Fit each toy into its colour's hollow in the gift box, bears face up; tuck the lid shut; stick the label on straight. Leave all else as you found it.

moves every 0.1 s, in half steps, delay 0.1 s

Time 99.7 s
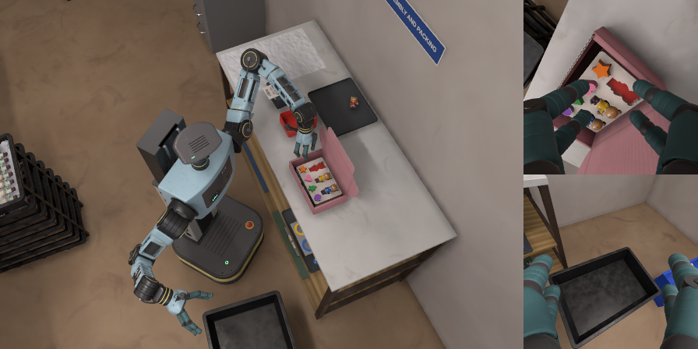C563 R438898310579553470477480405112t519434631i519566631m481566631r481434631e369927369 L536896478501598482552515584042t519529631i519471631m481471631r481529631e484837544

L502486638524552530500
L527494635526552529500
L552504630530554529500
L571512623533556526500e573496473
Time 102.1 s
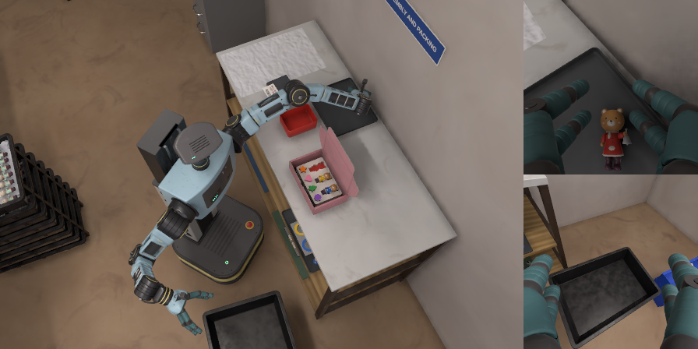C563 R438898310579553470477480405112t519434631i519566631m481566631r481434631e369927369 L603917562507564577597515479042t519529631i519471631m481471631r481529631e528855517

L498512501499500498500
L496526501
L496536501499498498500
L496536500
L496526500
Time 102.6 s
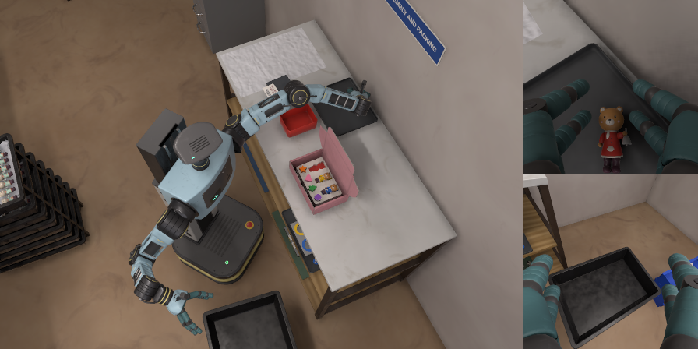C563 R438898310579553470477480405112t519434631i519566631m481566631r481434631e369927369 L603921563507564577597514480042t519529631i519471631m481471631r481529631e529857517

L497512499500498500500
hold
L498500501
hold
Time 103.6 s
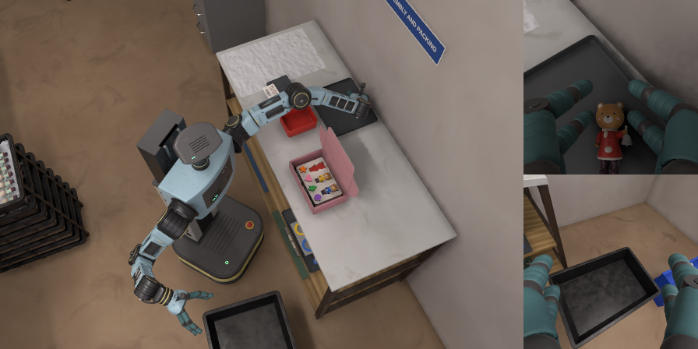C563 R438898310579553470477480405112t519434631i519566631m481566631r481434631e369927369 L603923562506564577597514481033t519524631i519476631m481474631r481526631e529858516

Lm500504500r500496500
Lm500504500r500496500
Lt500499499i500503499m500503499
L497488499t500495498i500509497m500510497r500491497
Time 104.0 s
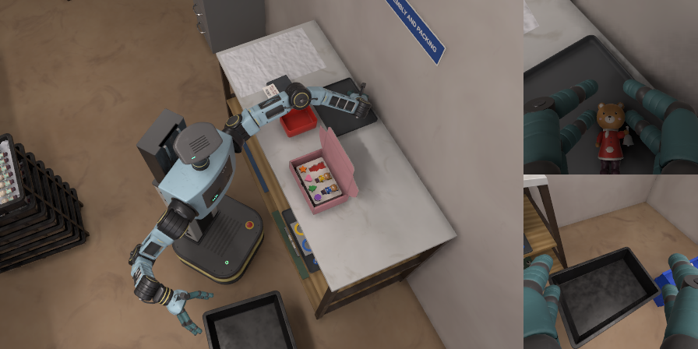C563 R438898310579553470477480405112t519434631i519566631m481566631r481434631e369927369 L603923563506564577597514481024t519520631i519480631m481477631r481523631e529858516

L497472499t500491497i500515495m500516495r500484495
L492444495t500490497i500515494m500518494r500482494
L481416484499502498500t500494498i500509496m500516494r500484494
L462398467496504500500t500508503i500488504m500501501r500498501
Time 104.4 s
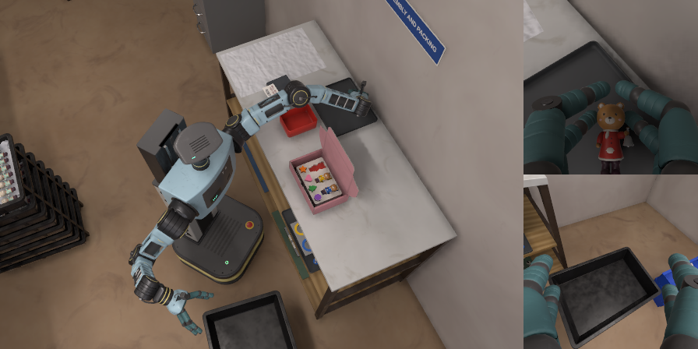C563 R438898310579553470477480405112t519434631i519566631m481566631r481434631e369927369 L602916562506564577597514480000t519510627i519495626m481479631r481522630e527853518

L441396449489510500500m500502501r500497501
L423406435482516502500i500487505
L410420423474524505500m500504500
L403430416469530507500r500495499
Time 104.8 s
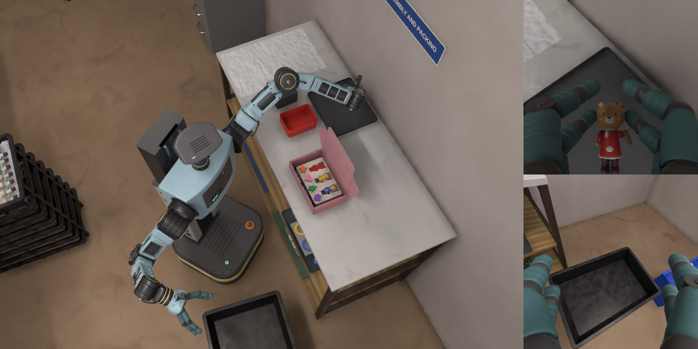C563 R438898310579553470477480405112t519434631i519566631m481566631r481434631e369927369 L592901552513570570595512471023t519520631i519481631m481477632r481522632e513839527

L400434415466536511500m500505499
L398436414464538513500r500494498
L400436413463540516500m500506498
L400438413468542516500r500494498
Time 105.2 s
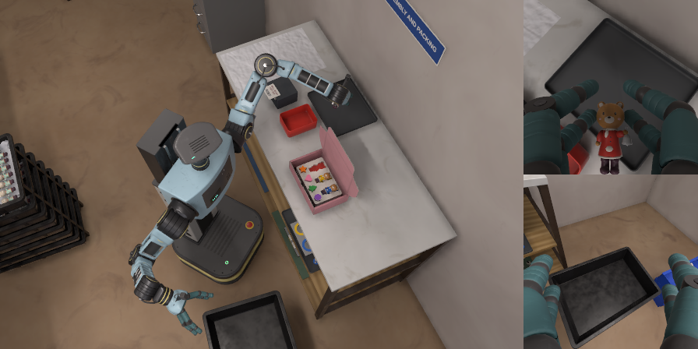C563 R438898310579553470477480405112t519434631i519566631m481566631r481434631e369927369 L575890537522583551586509449023t519520631i519480631m481477632r481522632e493833537

L402438415472542517500m500507498r500493498
L402438413480538514500m500507498
L402438413487534511500m500508497e438512523
L404442408494530507500r500492498e455518523
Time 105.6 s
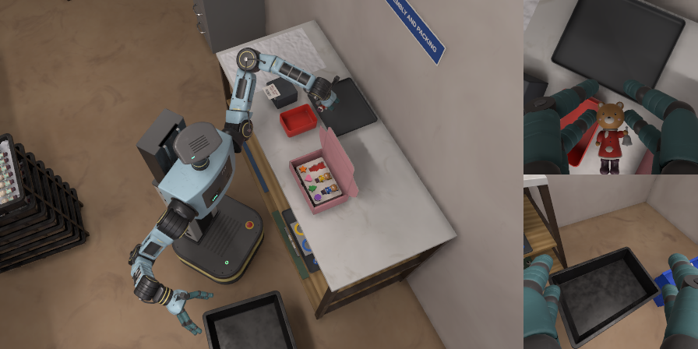C563 R438898310579553470477480405112t519434631i519566631m481566631r481434631e369927369 L559880523525590535571507430024t519520631i519480631m481478632r481522632e479832541

L406446402502528499500m500508497e467512514
L415460393509524495500m500509498e481490494
L428478381517520487500r500491497e500470477
L452508375521518482500m500510497e538464465
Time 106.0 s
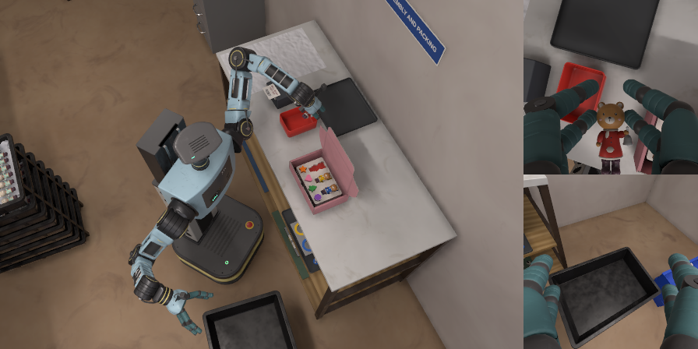C563 R438898310579553470477480405112t519434631i519566631m481566631r481434631e369927369 L545872506533588534560508421024t519520631i519480631m481478631r481522632e475832542

L483538374523516476500m500510497r500490497e568456447
L513566384523518475500e600462435
L538588396523520475500m500511497e622476425
L551598408521522475500r500490497e635498422
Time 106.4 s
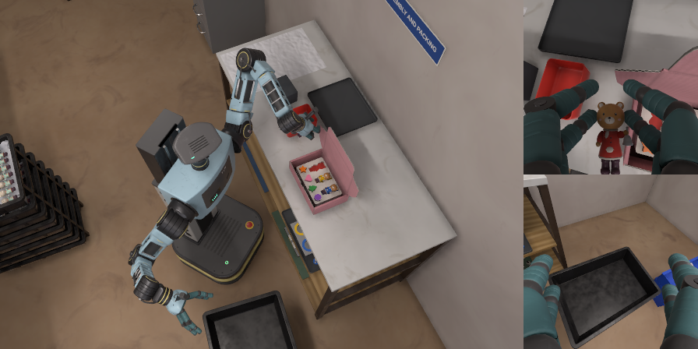C563 R438898309579553470477480405112t519434631i519566631m481566631r481434631e369927369 L545880486549576543554512417024t519520631i519480631m481478631r481522631e488825532

L558606415517526477500r500489497e639520421
L555604424512526481500m500512497e627536429
L548598435505526485500e606542440
L535588451501522491500r500488497e582546457
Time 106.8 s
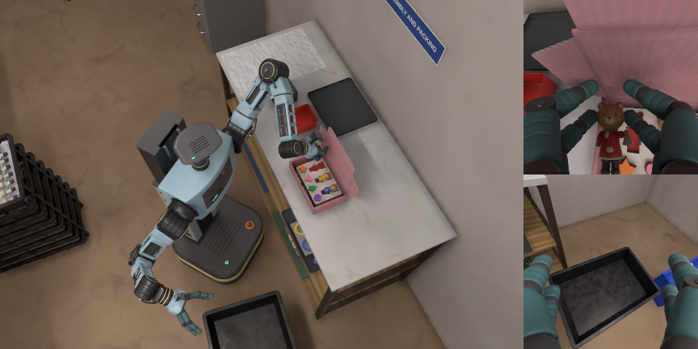C563 R438898309579553470477480405112t519434631i519566631m481566631r481434631e369927369 L555897473563565542544515412024t519520631i519480631m481478631r481522631e510828519

L522572468500516496500m500513496e560542471
L511554483r500487496
hold
hold
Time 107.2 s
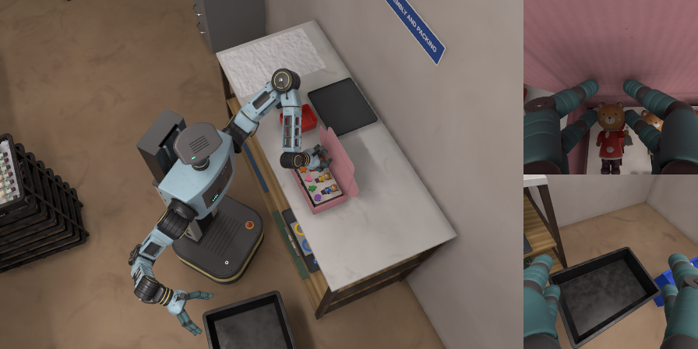C563 R438898309579553470477480405112t519434631i519566631m481566631r481434631e369927369 L558906469567563539539514409024t519520631i519480631m481478631r481522632e517833514

L498504501498502501500m500514496r500486496
hold
Lm500514495r500486495
hold
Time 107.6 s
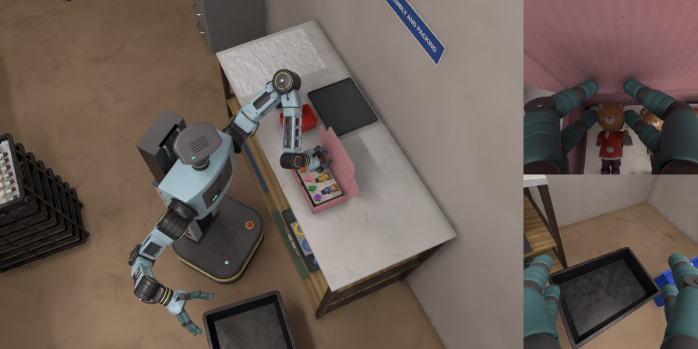C563 R438898309579553470477480405112t519434631i519566631m481566631r481434631e369927369 L558907469567564538538514409024t519520631i519480631m481479631r481522631e517834514

L501502502m500515495r500485495
L500510504499498503500
L500522506496498506500
L501536508495498508500r500484495
L501544508495500510500m500516495
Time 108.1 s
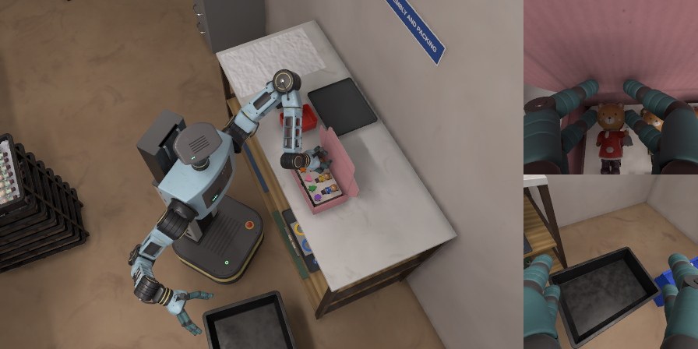C563 R438898309579553470477480405112t519434631i519566631m481566631r481434631e369927369 L558909469566565537538514409024t519520631i519480631m481479631r481522631e518835515

L500542506
L500532504t499500500
Lr500483494
Lm500517494
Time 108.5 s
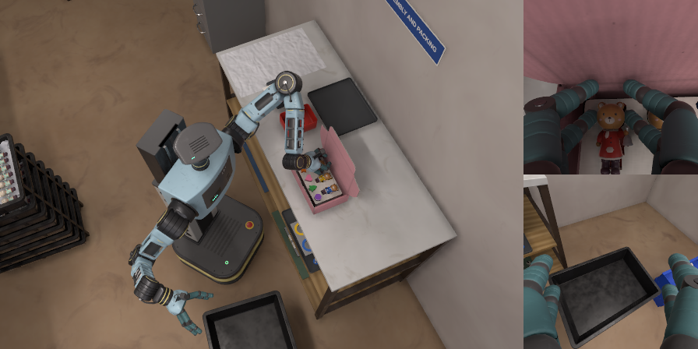C563 R438898309579553470477480405112t519434631i519566631m481566631r481434631e369927369 L558916470563568536538514408024t518520631i519480631m481479631r481522631e520837514

hold
Lr500483494
Lt501500500m500518494r500482494
hold
L501502502t500502500i500498500m500516494r500484494
Lt500502500
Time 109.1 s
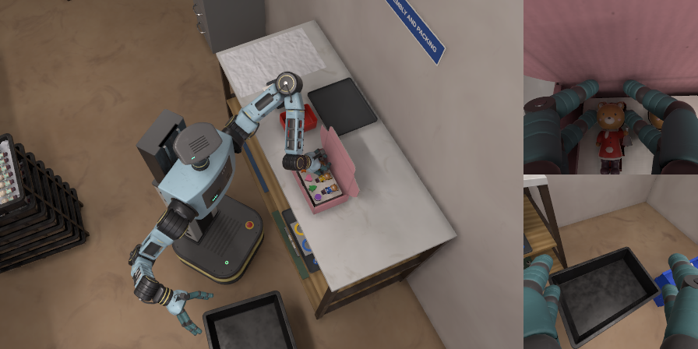C563 R438898309579553470477480405112t519434631i519566631m481566631r481434631e369927369 L558916470563569536538513408024t519520631i519480631m481479631r481521631e520837514

L503504503
hold
L501504504t500501500
Lr500485495
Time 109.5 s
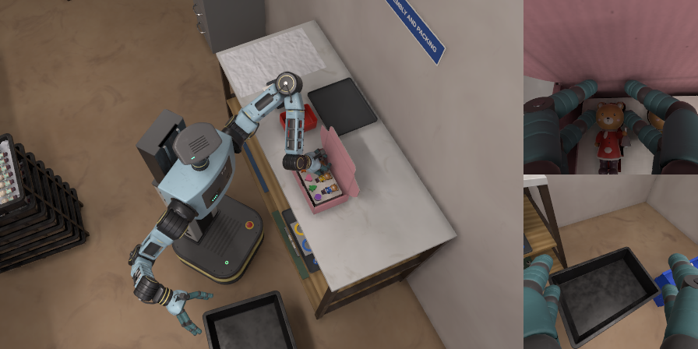C563 R438898309579553470477480405112t519434631i519566631m481566631r481434631e369927369 L558916470563569536538513408026t518521631i519479631m481478631r481520631e520837514

Li500499500
L501504502
Li500498500m500518493r500486495
Lr500486496
Lt500507500i500494500m500513494r500492497
Li500494500m500512494r500493497
L501502504t500507500i500496500m500511495r500495498
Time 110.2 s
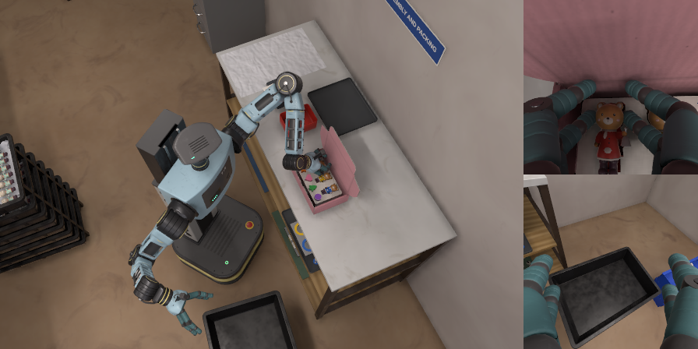C563 R438898309579553470477480405112t519434631i519566631m481566631r481434631e369927369 L558916470563569536538513408033t518525631i519476631m481477631r481520630e520837514

L501500502t500504500m500510496r500496498
Lt500500501i500498500r500497499
Lt500498500m500508497r500497499
Lm500507499r500497500
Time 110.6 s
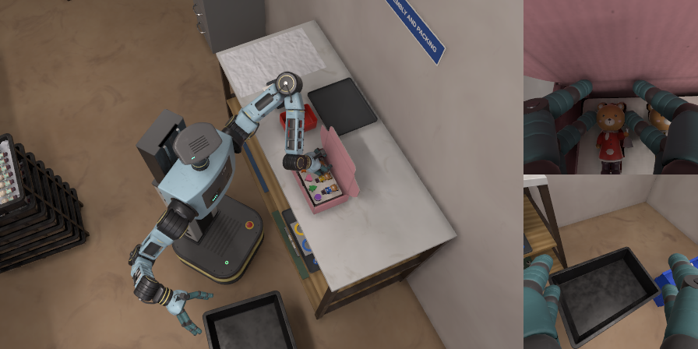C563 R438898309579553470477480405112t519434631i519566631m481566631r481434631e369927369 L558916470563569536538513408040t518529631i519473631m481479629r481522630e520837514

Lm500506499r500498500
Lt500498500i500500501m500504500
Li500501500m500503500r500499500
Lt500499500m500502500r500499501
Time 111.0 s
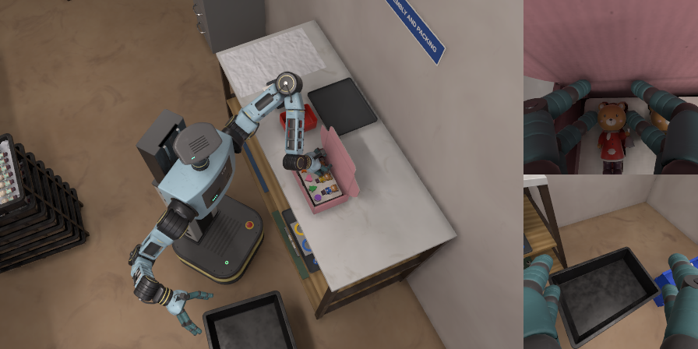C563 R438898309579553470477480405112t519434631i519566631m481566631r481434631e369927369 L558916470563569536538513408039t518527631i519472631m481479630r481523630e520837514

Lm500501500r500500501
Lm500501500r500501501
Lm500500501
Lm500499501r500502501
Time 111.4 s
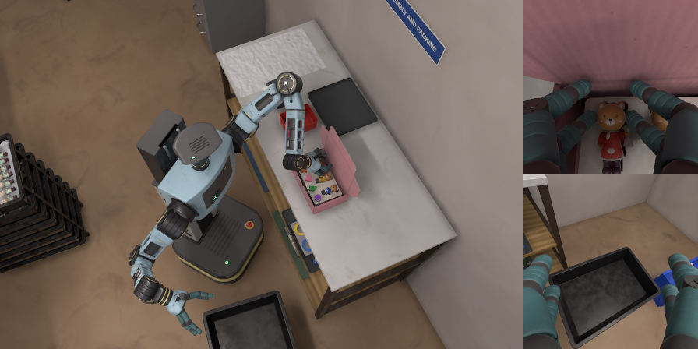C563 R438898309579553470477480405112t519434631i519566631m481566631r481434631e369927369 L558916470563569536538513408037t518526631i519473631m481478630r481524631e520837515

Lm500499500r500503501
Lm500498500
Lm500498500r500504501
Lm500497500r500505501
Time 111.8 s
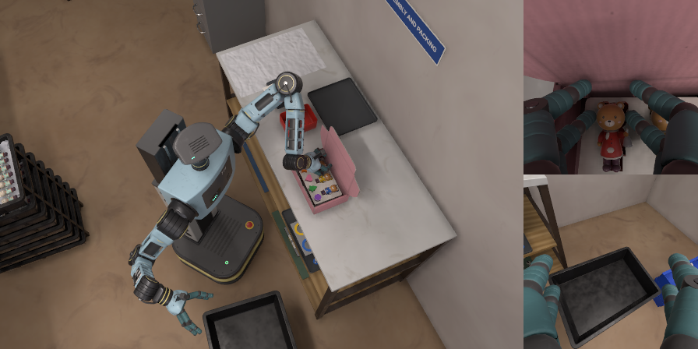C563 R438898309579553470477480405112t519434631i519566631m481566631r481434631e369927369 L558916470563569536538513408037t518526631i519473631m481476631r481524631e520837515

hold
Lr500506501
Lr500506501
Lr500507501
L501500502
Lr500508501
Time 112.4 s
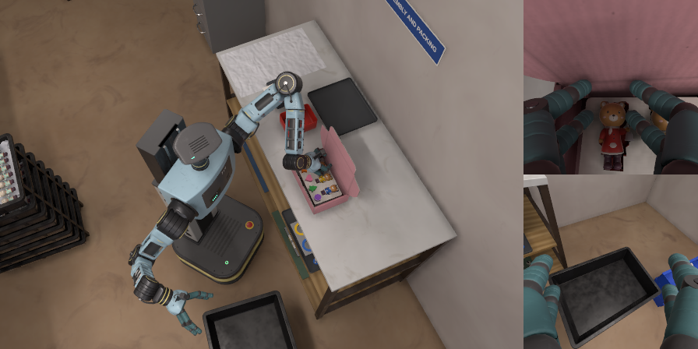C563 R438898309579553470477480405112t519434631i519566631m481566631r481434631e369927369 L558916470563569536538513408037t518526631i519473631m481473631r481524631e520837515

hold
L501502502t500501500r500507501
Rt500503500i500497500m500497500r500503500 L501500502
Rt500512500i500488500m500488500r500512500 L501490502
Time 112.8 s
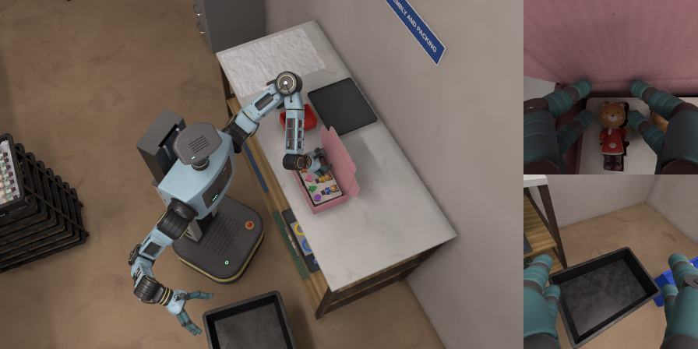C563 R438898309579553470477480405112t519434631i519566631m481566631r481434631e369927369 L558916470563569536538513408037t518527631i519473631m481473631r481527631e520837515

L500472500r500506501
Rt500511500i500489500m500489500r500511500 L499442496r500503501
Rt500511499i500490499m500490499r500510499 L495414491498502501500r500497500
Rt500511500i500489500m500489500r500511500 L488400485491518503500r500496499
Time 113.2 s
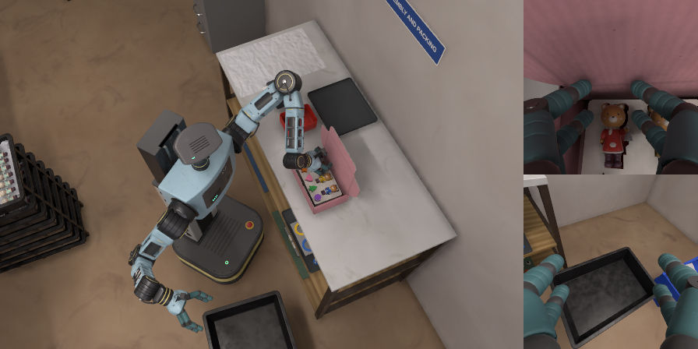C563 R438898309579553470477480405089t519448631i519553632m481553632r481447632e369927369 L559910470563569536537514408038t518527631i519473631m481473631r481532632e517835517

Rt500511500i500489500m500489500r500511500 L484400480480538510500r500496499e447532599
Rt500512500i500488500m500488500r500512500 L482410475475556518500e449570617
Rt500512500i500489500m500489500r500511500 L483422472472564523500e463596608
Rt500512500i500489500m500489500r500511500 L482434468475568524500r500499500
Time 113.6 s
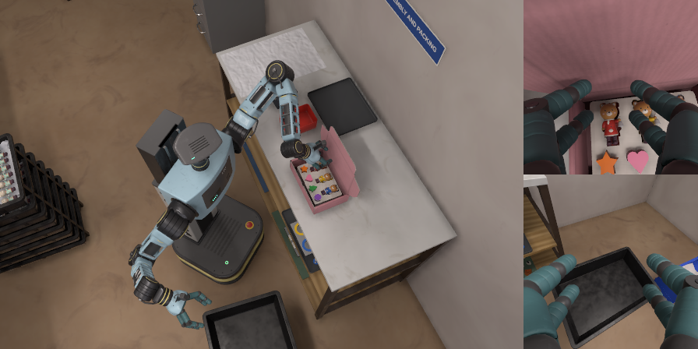C563 R438898309579553470477480405062t519462631i519540631m481540631r481460631e369927368 L556895466563576515517505402038t518527631i519473631m481473631r481528631e509843534

Rt500512500i500488500m500488500r500512500 L482440464477570519500
Rt500512500i500488500m500488500r500512500 L478446459479572512500
Rt500505500i500488500m500488500r500512500 L478452457478572504500
Rt500505500i500494500m500494500r500506500 L481466466480554499500
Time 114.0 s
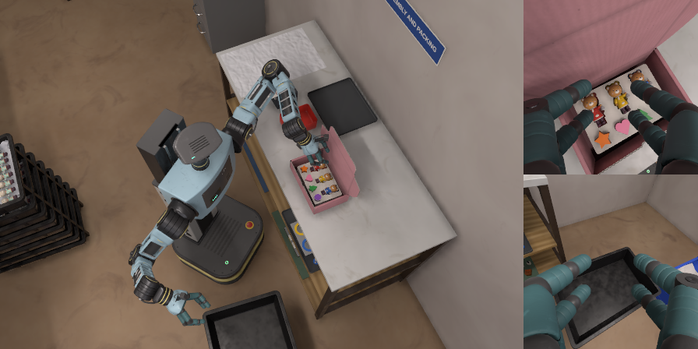C563 R438898310579553470477480405034t519477631i519527632m481527632r481473632e369927369 L553885459554582481477492403038t518527631i519473631m481473631r481527631e507858543

Rt500504500i500494500m500494500r500506500
Rt500505499i500494498m500494498r500506498
Rt500502500i500497500m500497500r500503500
hold
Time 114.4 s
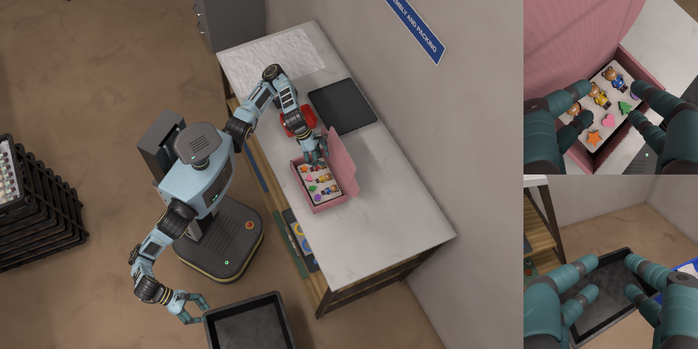C563 R438898310579553470477480405022t519481631i519520631m481520631r481480631e369927369 L551882455549580465459486410038t518527631i519473631m481473631r481527631e507864544

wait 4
L498502501
hold
hold
hold
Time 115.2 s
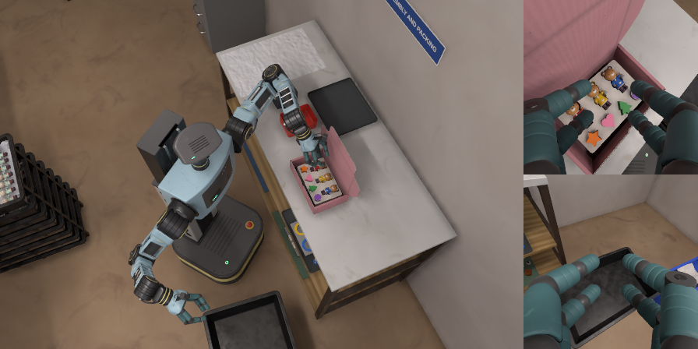C563 R438898310579553470477480405022t519481631i519520631m481520631r481480631e369927369 L551882455549580465459486410038t518527631i519473631m481473631r481527631e507864544

hold
L498498501500502500500
hold
L497500499500504500500
L496502495498508501500e497504503
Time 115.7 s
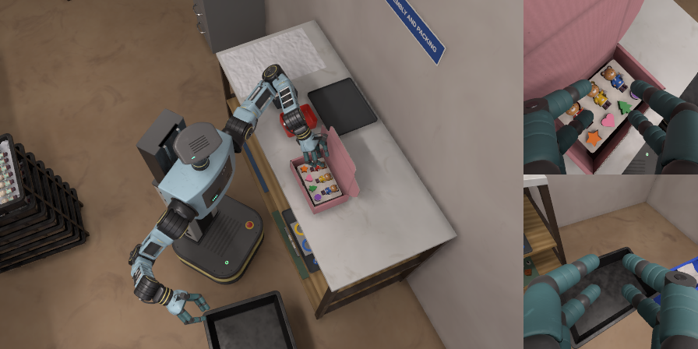C563 R438898310579553470477480405022t519481631i519520631m481520631r481480631e369927369 L551882455549580465458486410038t518527631i519473631m481473631r481527631e507864544

L495504491496510500500e491500505
L494502489494514500500e491504505
L493502486494516500500e491500505
L492502484492518501500e490504508
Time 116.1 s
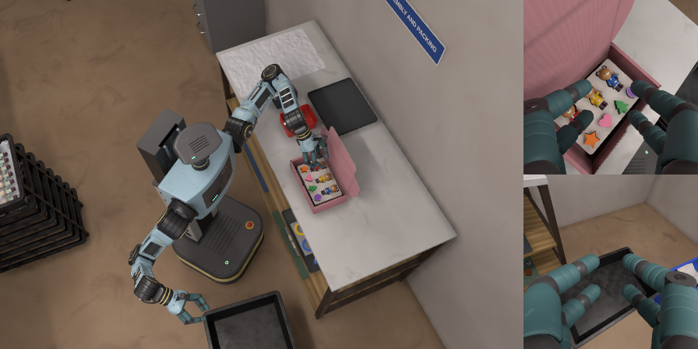C563 R438898310579553470477480405022t519481631i519520631m481520631r481480631e369927369 L550882453546579459452483414038t518527631i519473631m481473631r481527631e506865545

L491502482491518499500e492508507
L489500481489520500500e490508508
L488500479487522499500e490512508
L487498477485522499500e491514510
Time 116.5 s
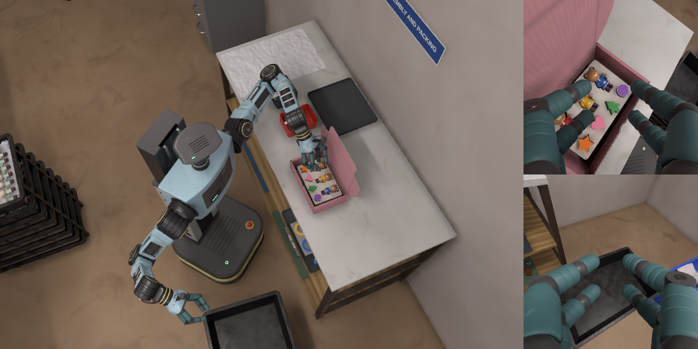C563 R438898310579553470477480405022t519481631i519520631m481520631r481480631e369927369 L548883450541576450443479421038t518527631i519473631m481473631r481527631e504866546

L487498477485522499500e492514507
L487496477485520499500e495510504
R499500503 L487496477484518497500e496512506
L490494478484516497500e496514506
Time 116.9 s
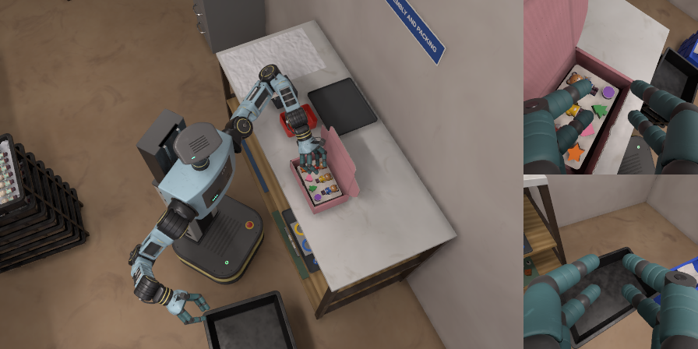C563 R438898310579553470477480405022t519481631i519520631m481520631r481480631e369927369 L546882445535571439434473430038t518527631i519473631m481473631r481527631e503868547

L489492481486516497500e497512503
L489494483489514498500e499510503
L493494486491510499500e499506503
L494496489491508499500e503506501
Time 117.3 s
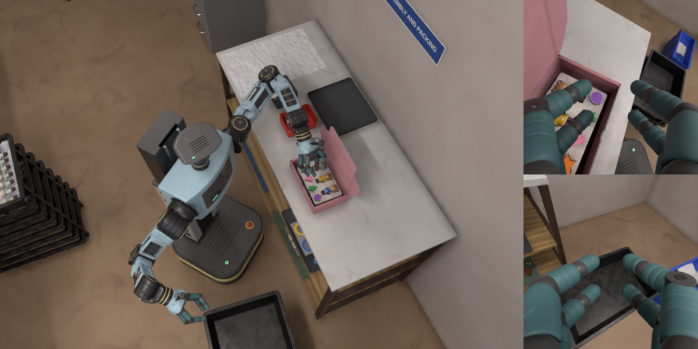C563 R438898310579553470477480405022t519481631i519520631m481520631r481480631e369927369 L545881442531566431428469438038t518527631i519473631m481473631r481527631e503870547

L495496493
hold
hold
hold
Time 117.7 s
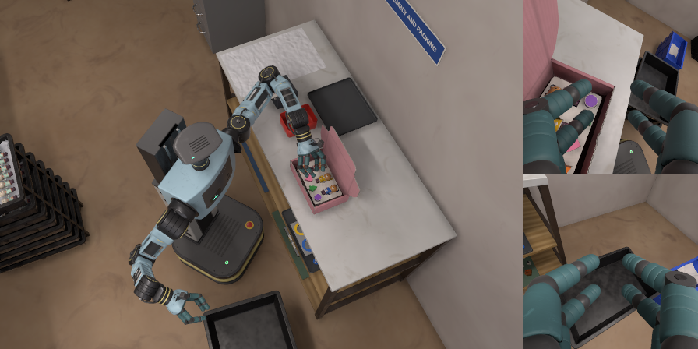C563 R438898310579553470477480405022t519481631i519520631m481520631r481480631e369927369 L544881441529564429427468440038t518527631i519473631m481473631r481527631e503870548

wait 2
R504498499497498499500
R515496494494496500500
R529492491487492499500e516506481
R545488490480490499500e529510470
R562484488474486499500e542514463
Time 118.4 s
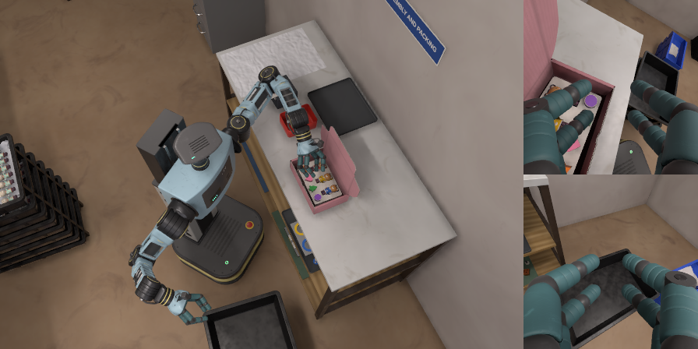C563 R441897309580552470480476405022t519481631i519520631m481520631r481480631e371927366 L544881441529564429427468440038t518527631i519473631m481473631r481527631e503870548

R577476489466484500500e549512454
R589466488457480499500e559510446
R604454492449478500500e567508439
R614440496440476499500e575502432
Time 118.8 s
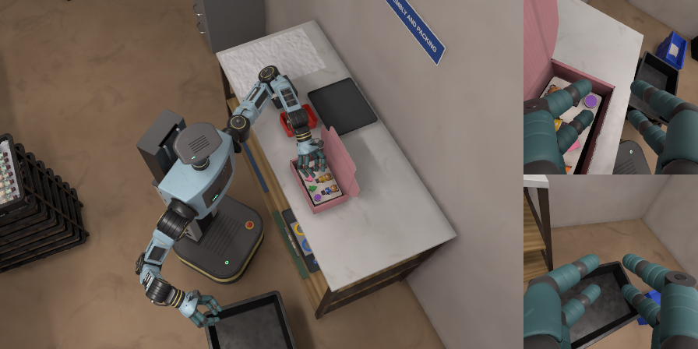C563 R454893306583546468489458410022t519481631i519520631m481520631r481480631e380929357 L544881441529564429427468440038t518527631i519473631m481473631r481527631e503870548

R624426505430476500500e582494427
R627410515420476502500e587484423
R627394527409478502500e590472422
R625378539399480503500e592458421
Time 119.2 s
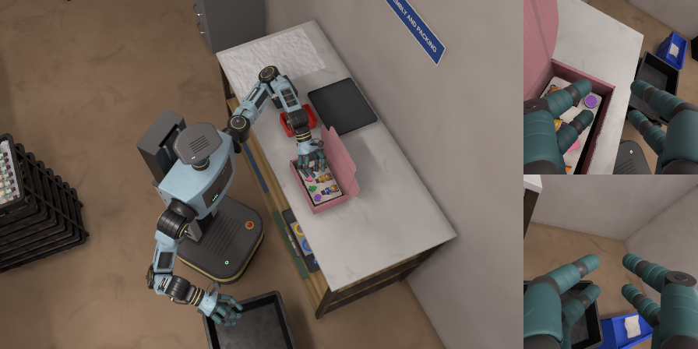C563 R475881307587534464501426433022t519481631i519520631m481520631r481480631e394927344 L544881441529564429427468440038t518527631i519473631m481473631r481527631e503870547

R618366554388484503500e590446422
R608356567378490505500e586432426
R595356578370496506500e575424432
R584372582364504508500e559420440
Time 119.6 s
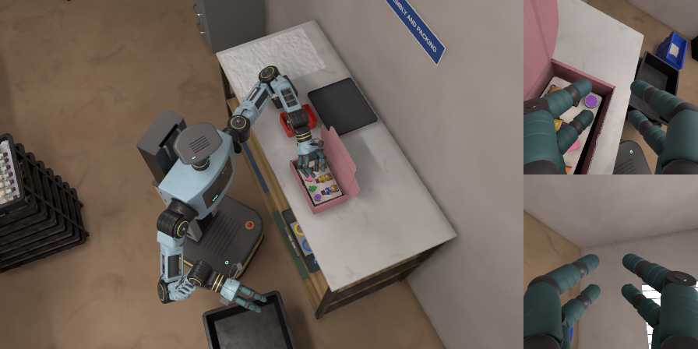C563 R495859315589512457509401490022t519481631i519520631m481520631r481481631e408916331 L544881441529564429427468440038t518527631i519473631m481473631r481527631e503870548

R572406580359516512500e536426453
R563446577354526516500e512436464
R553472585346530516500e493444470
R540478607331526511500e478442474
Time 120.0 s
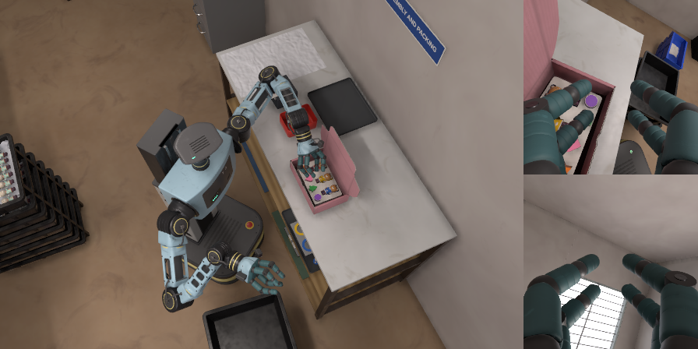C563 R508844327585482450520425562022t519481631i519520631m481520631r481481631e413904324 L544881441529564429427468440038t518527631i519473631m481473631r481527631e503870548

R529478641313518507500e464432471
R517494673293510506500e449422472
R506528690279502507500e439416478
R496560674282496510500e431414485
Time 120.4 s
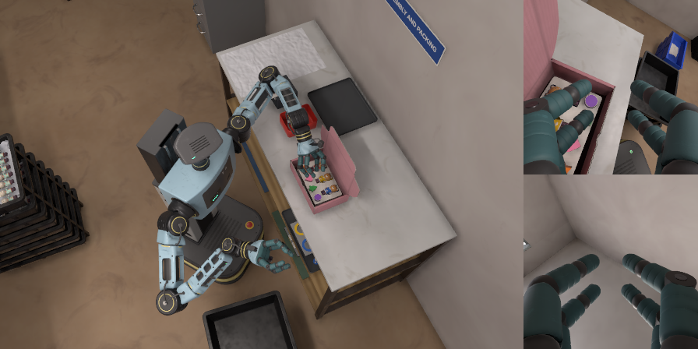C563 R513839351582446482532518593022t519481631i519520631m481520631r481481631e407893319 L544881441529564429427467440038t518527631i519473631m481473631r481527631e502870548

R489576636298492513500e428416490
R481580588321490517500
R476582545339492521500
R470584507353496524500
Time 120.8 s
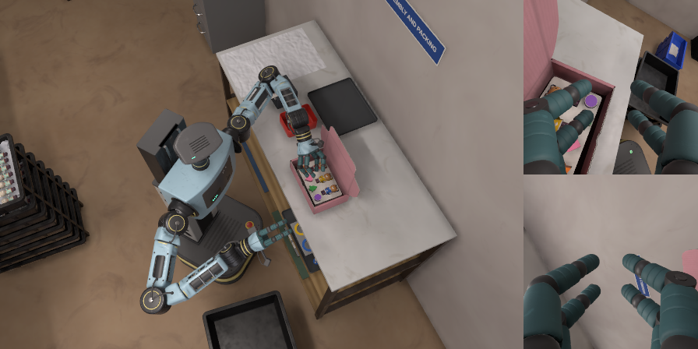C563 R511851374586467539526594524022t519481631i519520631m481520631r481481631e395880319 L544881441529564429427467440038t518527631i519473631m481473631r481527631e502870548

R464586473365498527500
R459582447378502528500
R451576426391502530500
R447566415405504531500
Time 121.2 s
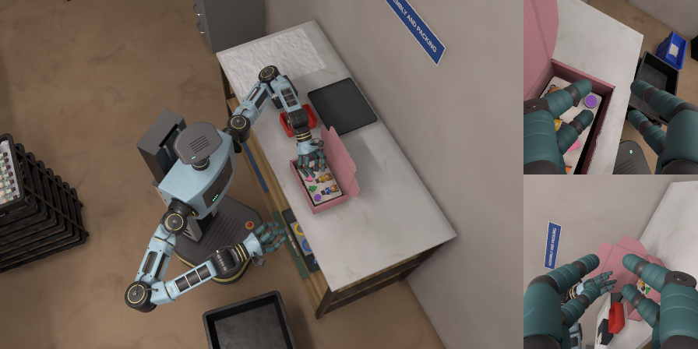C563 R506867370587515547511587451022t519481631i519520631m481519631r481481631e386873321 L544881441529564429427467440038t518527631i519473631m481473631r481527631e503870548

R445556409416506531500
R443546410428508531500
R445534416440508529500e469492514
R448526428451508524500e476498511
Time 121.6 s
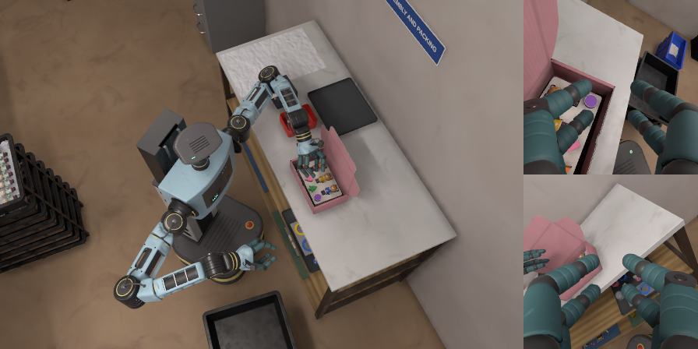C563 R497877355583549528496555417022t519481631i519520631m481519631r481481631e378870325 L544881441529564429427467440038t518527631i519473631m481473631r481527631e503870548

R454518440463506520500e481504507
R464512456472506517500
R474508471483504513500
R486504486
